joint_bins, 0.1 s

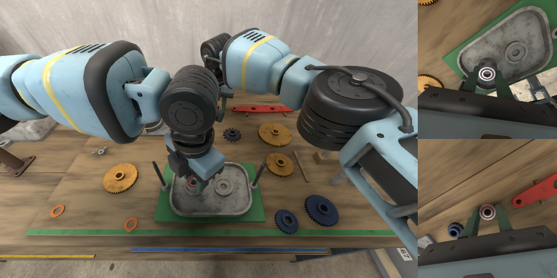R joints 127 -5 -101 34 -86 81 -126, 700 -33 31, 17 -4 -98, -26 -97 0, 34. L joints 131 19 -91 115 101 -91 51, 387 33 65, -5 5 -100, -71 -70 0, 34. Torso joints 318. Base. Head 0 49. Camera 220 0 395, 66 0 -75, 0 -100 0

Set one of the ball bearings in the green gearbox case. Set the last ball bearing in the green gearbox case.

128 128 128 128 128 128 128 56 126 128 127 128 126 129 128 56 128 128 128 128 128 128
